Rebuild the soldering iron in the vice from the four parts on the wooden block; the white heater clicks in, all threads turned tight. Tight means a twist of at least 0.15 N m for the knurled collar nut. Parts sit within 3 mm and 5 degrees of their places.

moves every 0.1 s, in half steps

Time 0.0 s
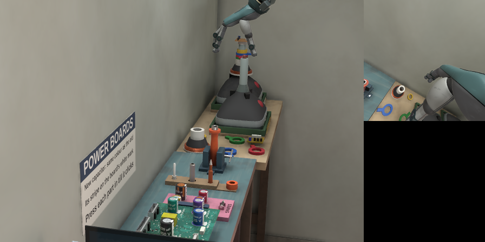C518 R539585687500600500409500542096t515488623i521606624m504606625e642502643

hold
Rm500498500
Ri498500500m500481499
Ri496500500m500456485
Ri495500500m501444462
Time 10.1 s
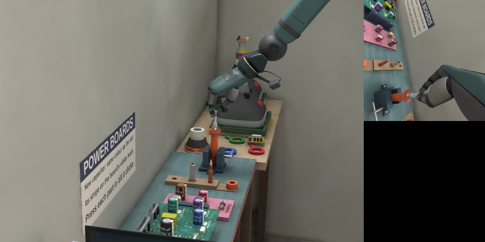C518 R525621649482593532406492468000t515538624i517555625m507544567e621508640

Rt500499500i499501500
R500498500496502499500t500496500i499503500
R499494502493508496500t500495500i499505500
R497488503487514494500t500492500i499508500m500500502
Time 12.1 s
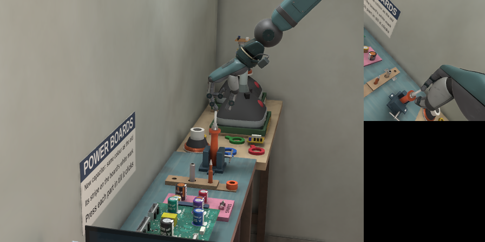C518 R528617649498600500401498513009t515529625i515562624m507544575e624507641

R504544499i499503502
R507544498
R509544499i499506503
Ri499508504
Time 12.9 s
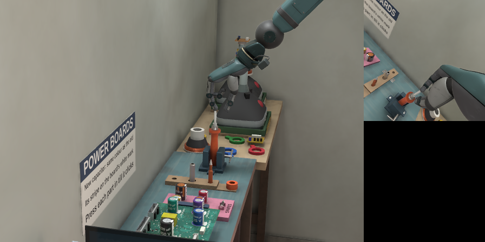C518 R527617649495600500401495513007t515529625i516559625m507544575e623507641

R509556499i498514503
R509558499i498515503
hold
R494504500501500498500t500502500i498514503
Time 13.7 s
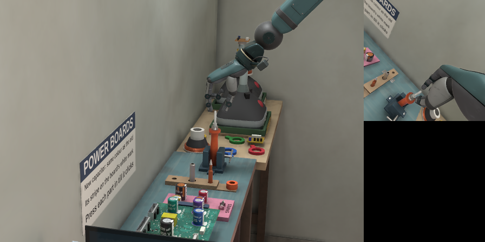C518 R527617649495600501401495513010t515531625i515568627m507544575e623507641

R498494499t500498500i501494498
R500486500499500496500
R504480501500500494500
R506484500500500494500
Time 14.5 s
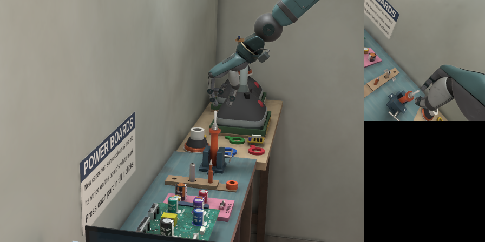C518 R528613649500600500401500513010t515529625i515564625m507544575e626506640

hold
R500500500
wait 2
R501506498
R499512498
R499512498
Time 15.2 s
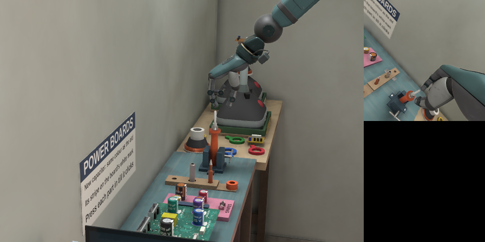C518 R528614649500600500401500513010t515529625i515564625m507544575e626506640

R500510500500500500500
R500510500
R500514500
R500518500
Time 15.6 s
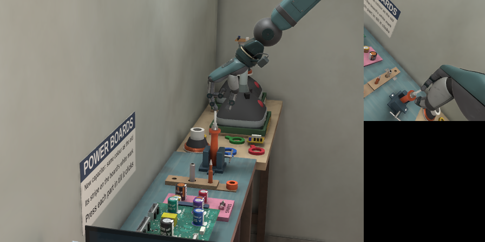C518 R528616649500600500401500513009t515529625i515563625m507544575e624507641

R502528499
R502538499
R504546499i499503501
R507548498i499505502
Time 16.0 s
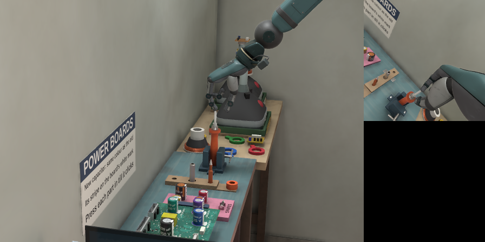C518 R527617649496600500401496513007t515529625i516559623m507544575e623507641

Ri499507503
Ri498509504
Ri498510504
R509544497i498511504
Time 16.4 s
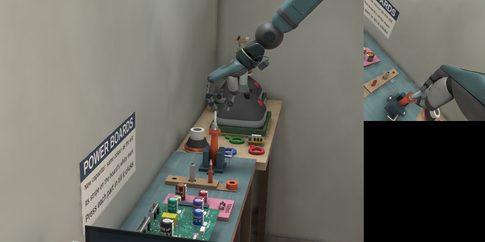C518 R527617649495600500401495513007t515529625i516559623m507544575e623507641

R509536499i498512504
R509526499i498513504
R507516498i498513504
R504506499
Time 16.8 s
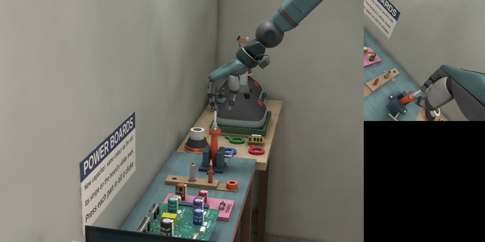C518 R528616649497600500401497513009t515529625i515563626m507544575e624507641

R500496500i499511502
R498488499i499509501
R500482500i500498499
R502486501i501493498
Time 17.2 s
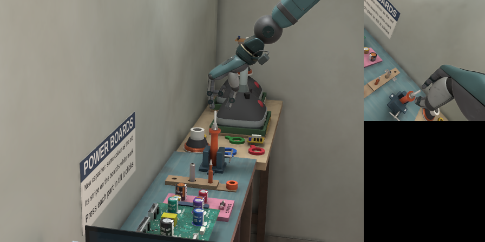C518 R528614649500600500401500513014t515529625i514572628m507544575e626506640

Ri501493498
hold
R500500500i500498499
hold
hold
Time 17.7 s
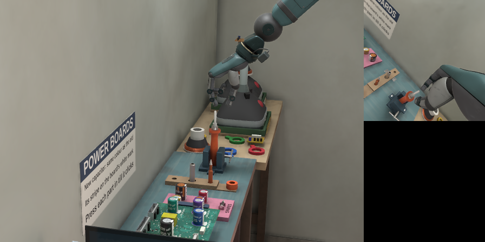C518 R528613649500600500401500513010t515529625i515564625m507544575e626506640

R500496494502496501500
R498490487502494499500
R495492475504488499500
R490500464508482502500
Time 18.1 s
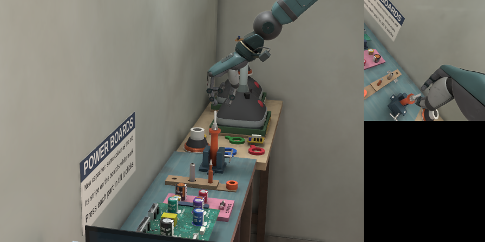C518 R528612645500600503400500506010t515529625i515564625m507544575e627506640

R487512452510476503500
R488522442511472503500
R488528438513470504500
R488532436513468506500
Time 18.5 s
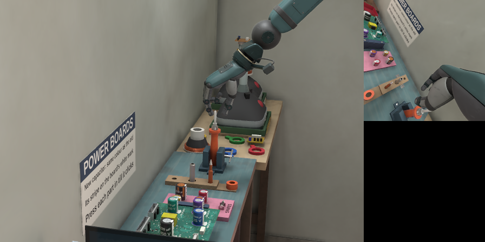C518 R525617634496599511401498484010t515529625i515564625m507544575e623507637

R488536436513468506500
R488540436514468508500
R490544438514468510500
R493550448514472510500
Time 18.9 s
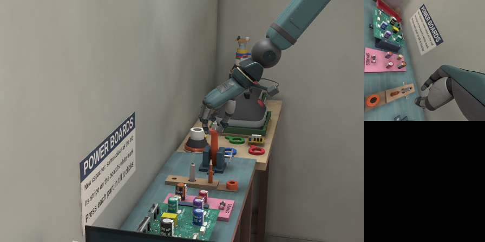C518 R522625622486597520408495461010t515529625i515564625m507544575e616511633

R497554463514476510500
R499558477512480510500
R502558488510484509500
R502556494508490507500
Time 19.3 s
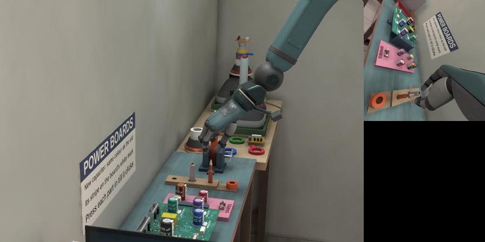C518 R521636618477594526414493449010t515529625i515564625m507544575e607516630

R502544499505494504500
R501530498501498502500
R501516498
R500510500
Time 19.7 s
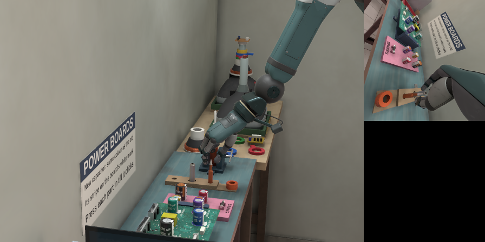C518 R521644618475593527416492447010t515529625i515564625m507544575e602520629

hold
R500502500
hold
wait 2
R499510502t500506499i500496500
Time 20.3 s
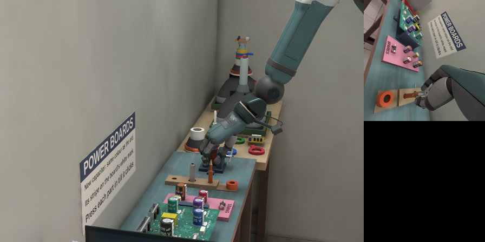C518 R521644618475593527416492447010t515529625i515564625m507544575e601520629

R499518502
R500516500t500505500i500496500
R500510500t500503500i500495500
Rt500503500
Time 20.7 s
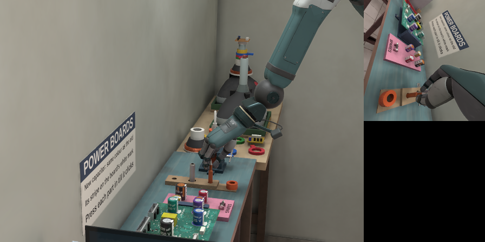C518 R521647618475593527416492447002t515535624i516560625m507544575e599522628

Rt500501500i500499500
Rt501505498i501495498m500500498
R500498500t500501500i500498500m499500500
R500490500t501504499i501495499m500499498
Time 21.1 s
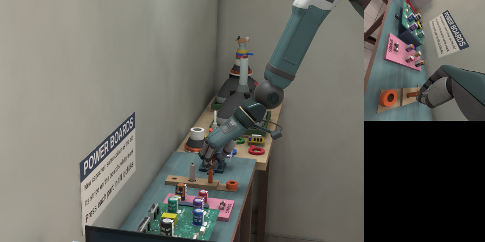C518 R521647618475593527416492447000t515537624i516557625m506544574e599522628

R500480500t500505499i501494499m500500497
R500464500t500506498i501494498m500500497
R501450502m500500497
R501432509500502500500m500500497
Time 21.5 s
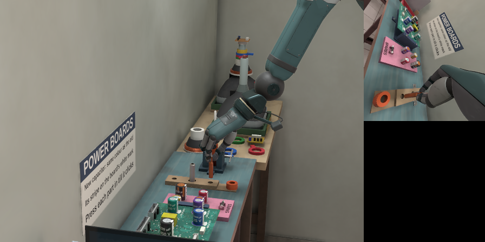C518 R521640618475593527416492447000t515537624i516556625m506544571e604518629

R501416517500504500500m500500497
R502406534500508500500m500500497
R506402550501510498500
R505402558501512498500m500500497
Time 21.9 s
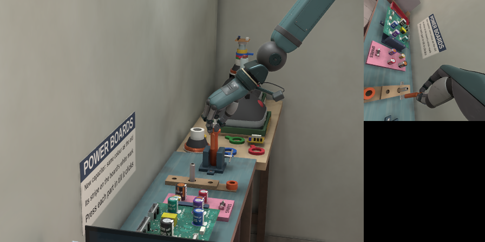C518 R522621625476593528413492451000t515537624i516556625m506544567e619509633

R504406562500514500500
R505418566500514500500
R506436569500514500500
R504460568500514500500
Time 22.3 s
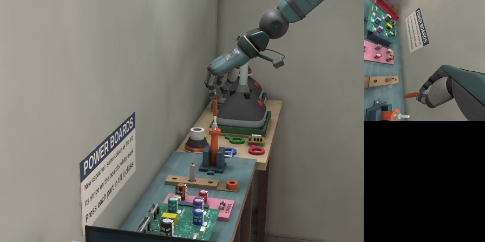C518 R523604636479593530409492459000t515537624i516556625m506544565e632504637

R504482564500514500500
R503502551500510500500
R504514535500506500500
R502516520500504500500
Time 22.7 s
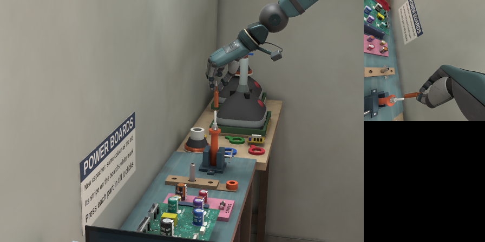C518 R524602648481593531406492468000t515537624i516556625m506544565e633504638

R501512511
R499506504
R500504500
R500502500
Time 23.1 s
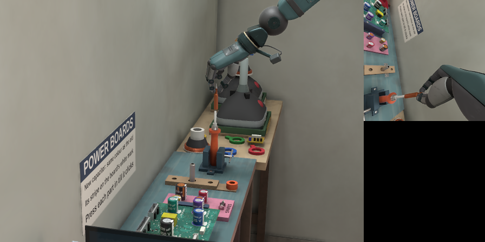C518 R524604649482593532405492469000t515537624i516556625m506544565e632504639

hold
hold
R500502500501500502500
R500506500500500506500
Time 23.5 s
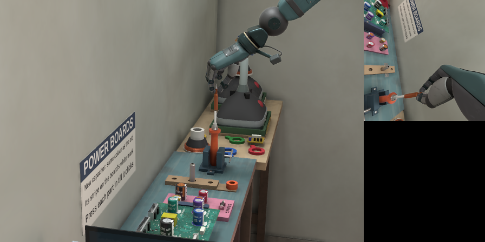C518 R524604649481593532405491468000t515537624i516556625m506544565e631504639

R500512500t502506498m500501499
R500518500
R500528500
R500534500
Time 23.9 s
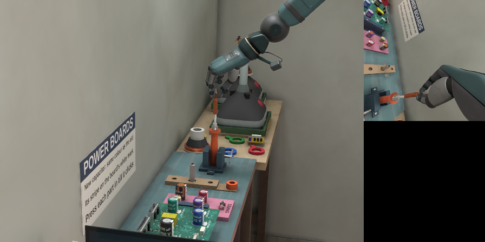C518 R524608649479593532406490469000t516538624i516556625m506545564e629505639

R500532500
R500526500
R500516500
R500510500t500505499i501494498
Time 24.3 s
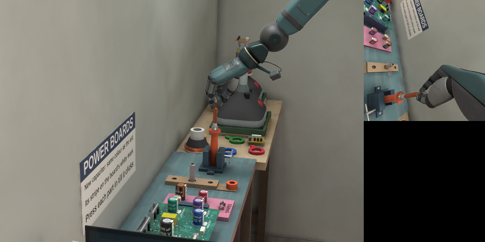C518 R524614649479593532406490469000t516538624i516556625m506545564e625506639

hold
hold
Rt501504499i501496499
R500498500t500501500i500499500
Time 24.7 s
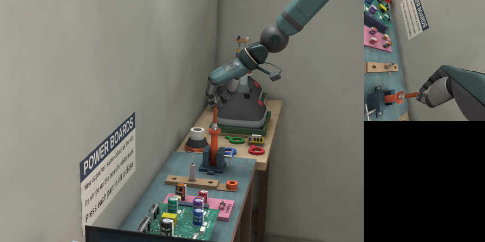C518 R524614649479592532406489469000t515537624i516556625m506545564e625506639

R500490500t500499500i500501500
R500480500t500497500i499503500
R500464500t500495500i499505500
R499456498498502499500t500488500i499512500m500500502
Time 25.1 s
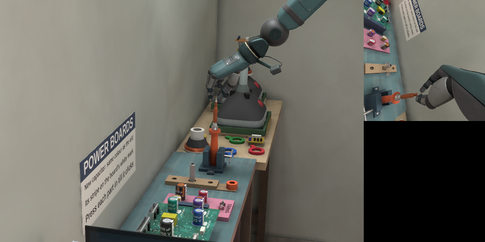C518 R524609649479593532406489469004t515533624i516560625m507545564e628505639

R493462489494504498500t500491500m500499506
R487476479489506495500i500507500m500499505
R482494469485508493500t500498500
R478510462481512494500m500500502
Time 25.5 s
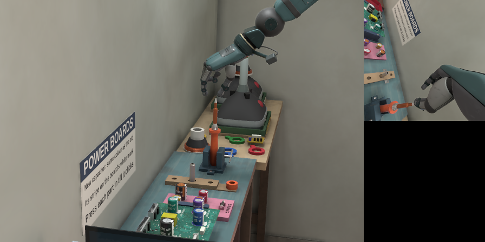C518 R521605644484596524404490475016t515526624i516568625m507544570e629505638

R473526458477516493500m500500502
R474538456473520492500m500500502
R474546456473522494500m500500502
R474550454472522496500m500500502
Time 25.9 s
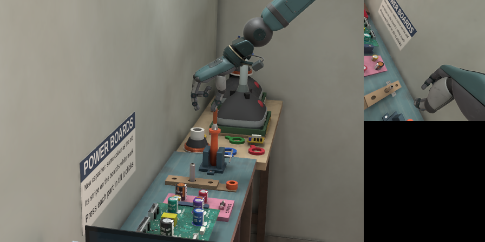C518 R516614634491599507401492491016t515525624i516569625m507544572e620509637

R475552457473524498500
R477552458473524500500m500500502
R481554461473524500500
R483556466475524501500
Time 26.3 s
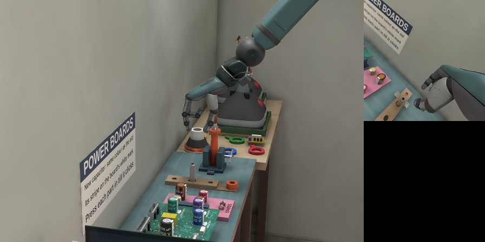C518 R511625625492599488401493511016t515525624i516569625m507544574e609514635

R485558474474524503500
R491558483475524505500
R498554493478522504500
R500548500482520505500
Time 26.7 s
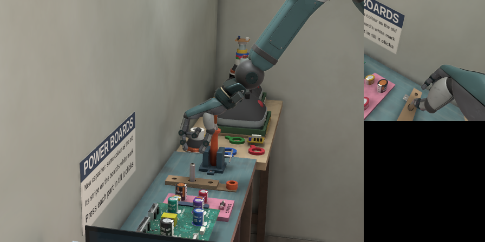C518 R509637621486595473404494529016t515525624i516569625m507544574e601520634

R501540502486514504500
R501536502491510501500
R501530502496504501500
R500524500
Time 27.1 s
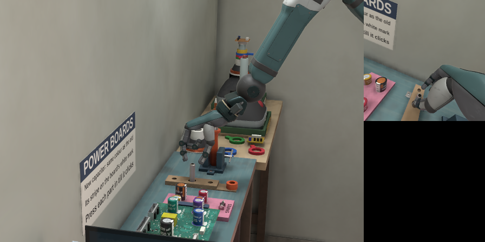C518 R509644622483593469407494535016t515525624i516569625m507544574e596525634

R500516500
R500510500
hold
R500502500
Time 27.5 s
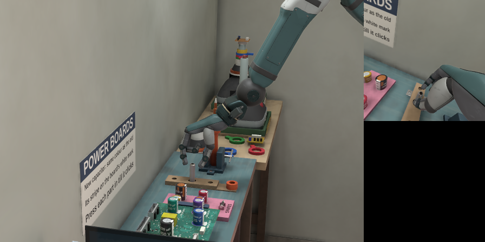C518 R509646621483593469406494535016t515525624i516569625m507544574e594526634

hold
hold
R499510502t500505500i500495500
R499518502
R500518500i500495500
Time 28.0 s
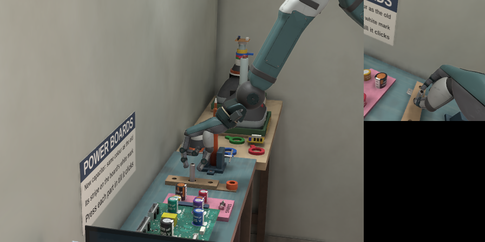C518 R509649622483594469407494535010t515529624i516565626m507544574e593528633

R500510500t500504500i500495500
R500504500t500504500i500495500
hold
Rt500501499i500497499
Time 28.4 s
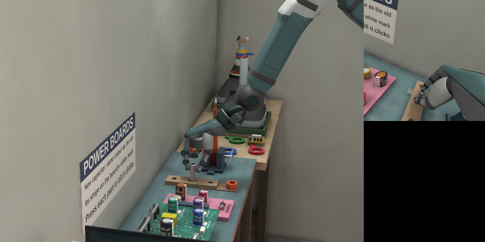C518 R509650622483593469406494535005t515532624i516560626m507544574e592528633

Rt500505498i501494498m500500498
R500490500t500506498i501493498m500500497
R500480500
R502466501i501495499m500500497
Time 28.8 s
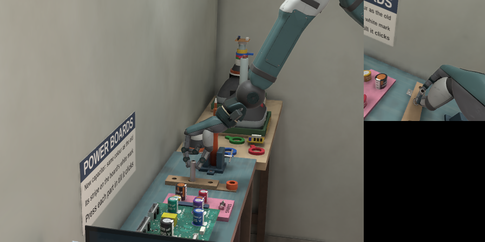C518 R509647622483593469406494535003t515533624i516558625m507544572e593527633

R501454502m500500497
R503434505t501506499m500500497
R505416510500502500500m500500497
R512404522500504500500
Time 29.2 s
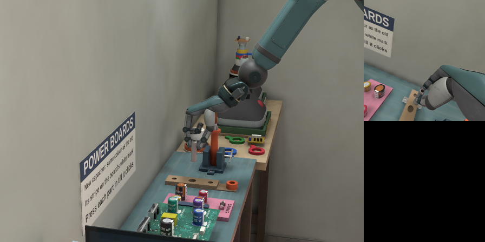C518 R510632623482593469407494536003t515533624i516559625m507544568e602519634

R519402535500506500500m500500497
R521400540500508500500
R525400543500510500500
R524402545500510500500
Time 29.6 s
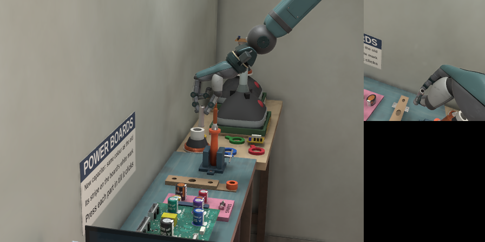C518 R515610632480593470409493542003t515533624i516559625m507544566e619509637

R523406547501510498500
R527422550501510498500
R528442552500510500500
R526466552500512500500
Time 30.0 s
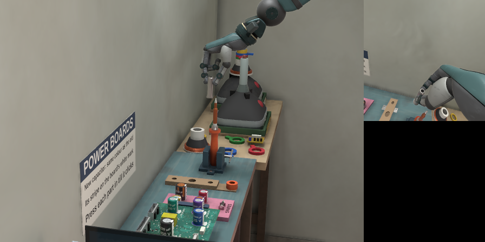C518 R521595643477593472413494549003t515533624i516559625m507544566e633504639

R526488552501512498500
R519506541500508500500
R513516527500506500500
R506514514
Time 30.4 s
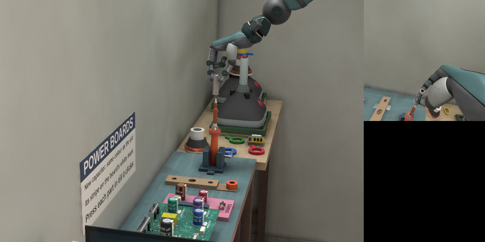C518 R524596650476593473416494554003t515533624i516559625m507544566e637503639

R502510507
R501508502
hold
hold
hold
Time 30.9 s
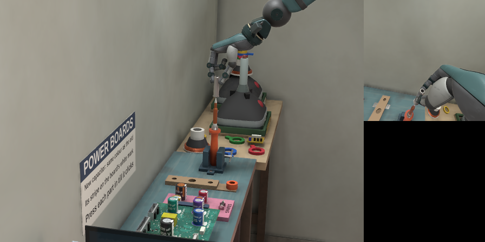C518 R525597650476593473416494554003t515533624i516559625m507544566e636503640

R500502500501500498500
R500508500499500498500t502506498m500500499
R500516500
R502528501
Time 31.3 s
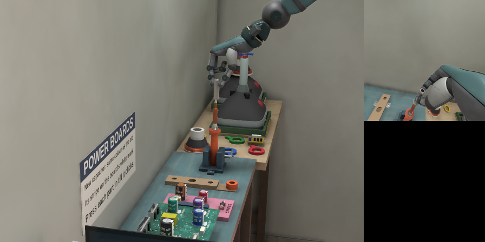C518 R525600650477594473416495554003t516534624i516559626m507544565e635503640

R502546501500500500500
R499560502
R499566502
R500564500
